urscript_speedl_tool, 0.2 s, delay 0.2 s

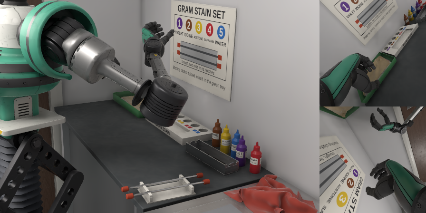R 25 202 1496, 59 -35 73, -74 14 66, 34, tips 15 22 124, 21 71 125, 4 71 125, -13 71 122, -28 73 109. L -210 407 1698, 24 97 0, -97 24 -1, 34, tips 15 -23 124, 21 -72 125, 4 -72 125, -13 -72 122, -27 -74 109. Base. Camera 1422, 0 31 95, 100 -1 0

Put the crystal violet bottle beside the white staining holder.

speedl(in_tool([0.193, -0.103, -0.024, 0.43, 1.16, 0.28]), a=5) # right
rq_move(165) # right
set_thumb([0.000, 0.000, 0.000]) # right
set_index([0.000, 0.000, 0.000]) # right
set_middle([0.000, 0.000, 0.000]) # right
set_ring([0.000, 0.000, 0.000]) # right
set_little([0.000, 0.000, 0.000]) # right
speedl(in_tool([0.000, 0.000, 0.000, 0.00, 0.00, 0.00]), a=5) # left
rq_move(165) # left
set_thumb([0.000, 0.000, 0.000]) # left
set_index([0.000, 0.000, 0.000]) # left
set_middle([0.000, 0.000, 0.000]) # left
set_ring([0.000, 0.000, 0.000]) # left
set_little([0.000, 0.000, 0.000]) # left
set_base([0.000, 0.000, 0.00])
